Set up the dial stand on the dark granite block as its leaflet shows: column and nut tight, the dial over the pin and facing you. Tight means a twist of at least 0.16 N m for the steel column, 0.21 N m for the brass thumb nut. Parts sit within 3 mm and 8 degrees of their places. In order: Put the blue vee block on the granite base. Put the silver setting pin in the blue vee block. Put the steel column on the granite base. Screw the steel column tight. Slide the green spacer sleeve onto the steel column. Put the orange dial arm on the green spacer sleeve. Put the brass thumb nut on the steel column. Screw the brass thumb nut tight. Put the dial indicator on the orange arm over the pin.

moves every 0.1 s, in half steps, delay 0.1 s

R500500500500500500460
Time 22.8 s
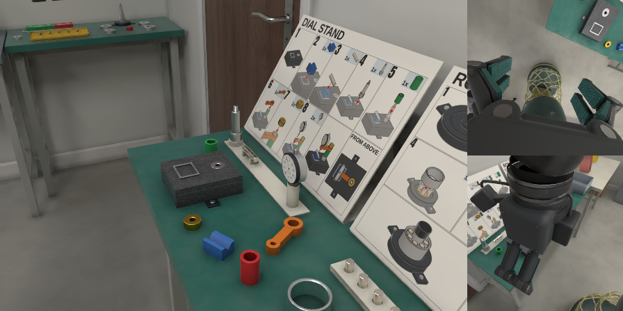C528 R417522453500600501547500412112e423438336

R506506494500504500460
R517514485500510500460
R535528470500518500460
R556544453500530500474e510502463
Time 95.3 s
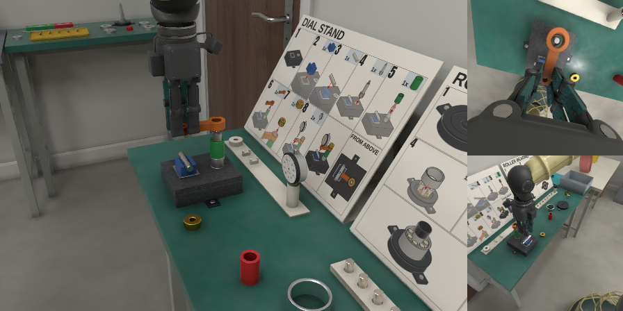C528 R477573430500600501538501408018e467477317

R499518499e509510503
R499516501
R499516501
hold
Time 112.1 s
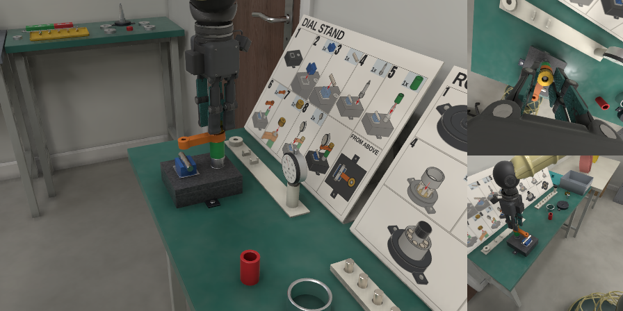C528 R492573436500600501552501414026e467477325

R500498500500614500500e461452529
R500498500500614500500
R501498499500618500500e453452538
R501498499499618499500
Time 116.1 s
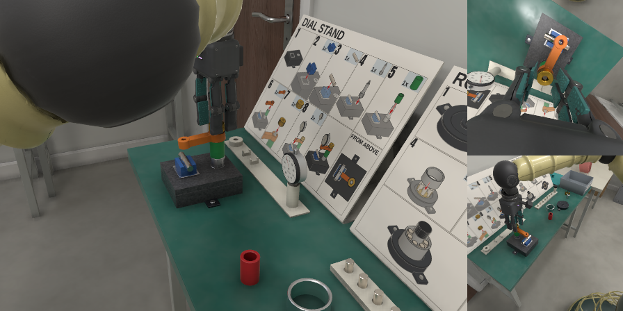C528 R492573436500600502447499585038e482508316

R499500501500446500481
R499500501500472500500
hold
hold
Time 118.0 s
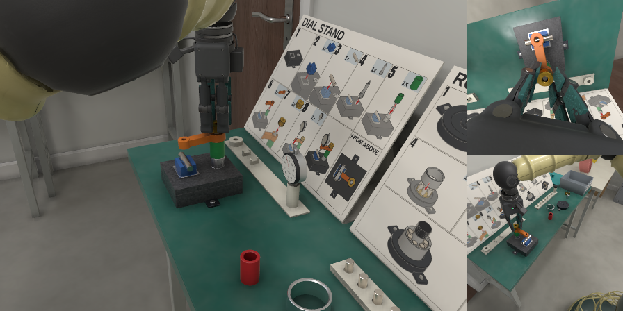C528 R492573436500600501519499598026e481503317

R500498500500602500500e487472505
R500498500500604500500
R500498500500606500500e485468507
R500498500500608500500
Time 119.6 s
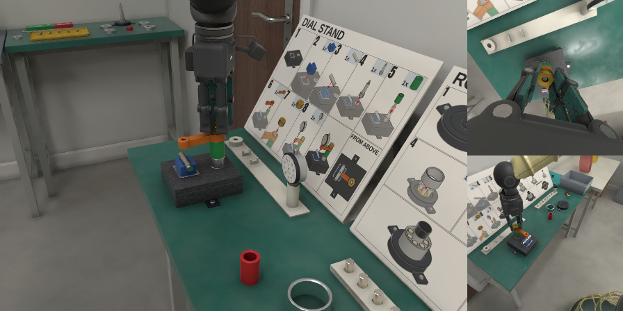C528 R492573436500600502470502405026e462470329

R500498500499618501500e451452542
R500498500499616501500e447452546
R500498500499594499500
R500498500499562499511e467474529
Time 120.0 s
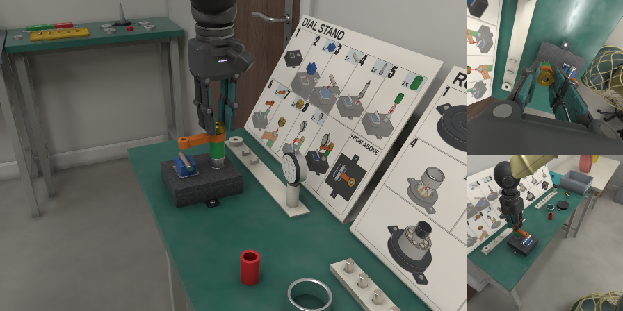C528 R492574436500600502412501452026e452460338

R500496500499532499500
hold
hold
hold
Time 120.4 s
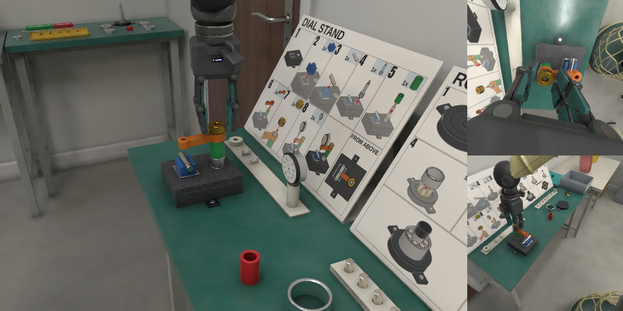C528 R492573436501600501402501481037e447456342

R500502500
hold
hold
R500500500500450500500e526520475
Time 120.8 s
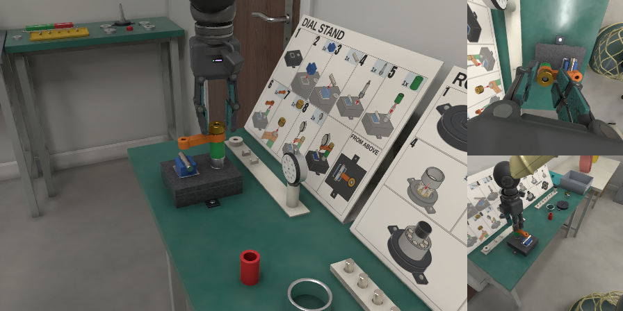C528 R492573436501600501402501480037e447457342

R500500500500402500500e551540455
R501502499500384500500
R500500500500380500500e553550456
R497498503500382500500e551554458
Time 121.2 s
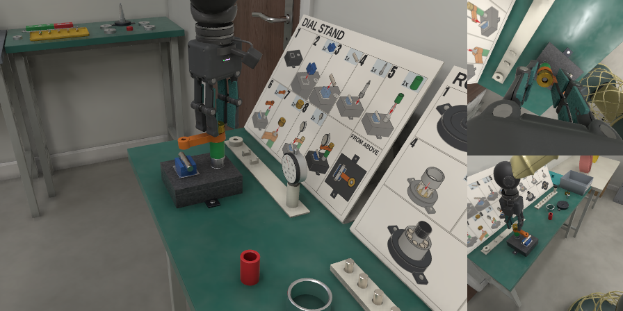C528 R492573436501600501429501430037e455463335

R500500500500386500500
R500502500500388500500e540550469
R497500500500388500500
R500500500500388500500e535548475
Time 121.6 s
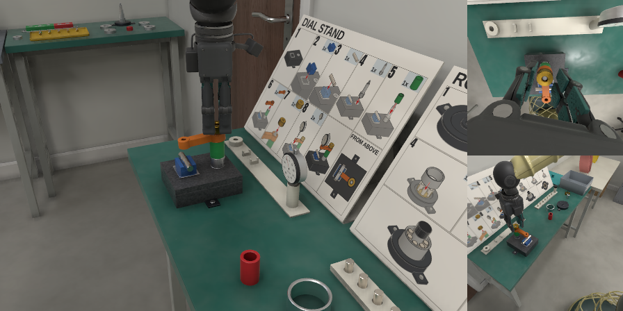C528 R492573436500600501507501400037e465474327

R500500500500390500500e532548478
R500502500500392500500
R499502501500392500500e525542485
R499500501500392500500
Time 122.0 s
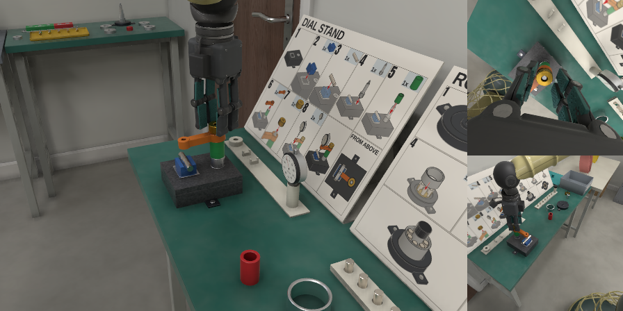C528 R492573436500600501584501446037e471483322

R499500501500392500500e522540488
R499500501501392499500
R500500500501392499500e520540488
R499500499499392499500
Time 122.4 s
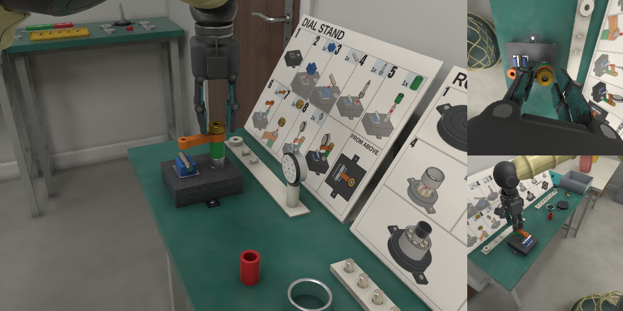C528 R492573436500600501599499514037e476492319

R500502500499394499500e515534495
R499500501500396500500
R499500501500398500500e514534494
R499500501500396500500
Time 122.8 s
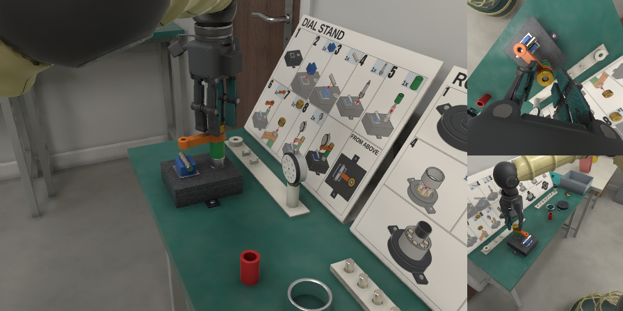C528 R492573436501600501551499586037e479499318

R500502500500396500500e513532495
R499498501500396500500
R500500500500396500500e511530497
R500500500500396500500
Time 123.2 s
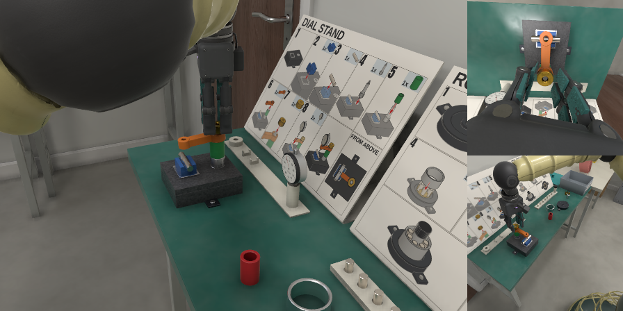C528 R492573436501600501476499597037e482505317

R500502500500398500500e508526497
R499500501500418500500
R499498501500444500481
R499500501500470500500e503508500
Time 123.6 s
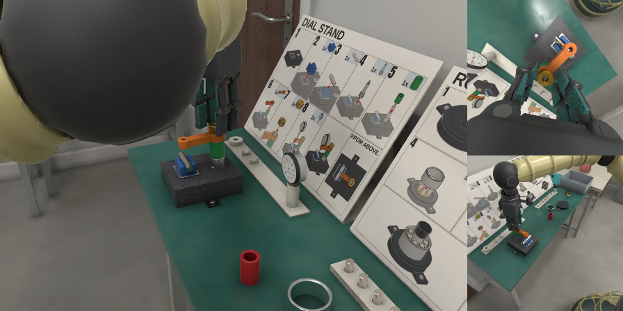C528 R492573436500600501421500561037e483510316

R499500499500488500500
hold
hold
hold
R500500500500544500490e497492500
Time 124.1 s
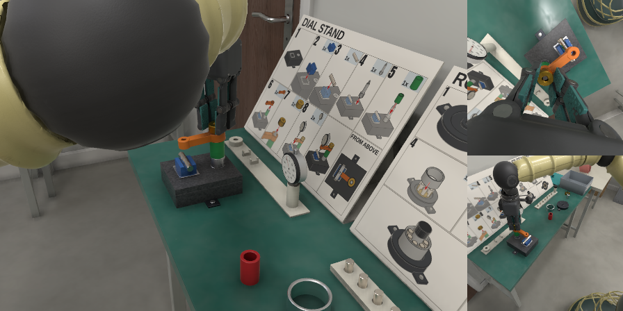C528 R492573436500600501415500553026e484511316

R500500500500588500500
R497500500500604500500e492476503
R499500499500604500500
R499500499500604500500e492476503
